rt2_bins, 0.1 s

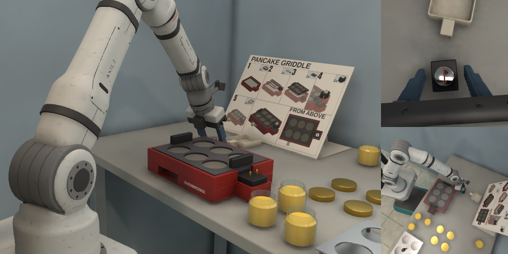R 692 93 39, 45 -2 -90, -4 -100 0, 62. Base. Camera -349 -590 414, 78 58 -26, 60 -80 2

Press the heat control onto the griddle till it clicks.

0 128 128 128 128 128 128 112 128 128 128
